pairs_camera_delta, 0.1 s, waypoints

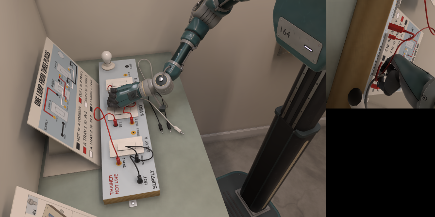R -205 -43 1049, -77 -10 63, -58 54 -61, 0, tips 15 37 105, 19 56 108, 7 46 62, -10 43 56, -22 41 51. Base. Camera 787, 1 -69 -72

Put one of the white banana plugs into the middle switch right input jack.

position x=+6 y=+8 z=+14 rotation rx=+0.3 ry=+0.3 rz=-0.4 thumb thumb_x=+5 thumb_y=+20 thumb_z=-12 index index_x=+4 index_y=-20 index_z=-14 middle middle_x=+0 middle_y=+0 middle_z=+0 ring ring_x=+0 ring_y=+0 ring_z=+0 little little_x=+0 little_y=+0 little_z=+0 | base forward=+0 left=+0 turn_left=-0.1
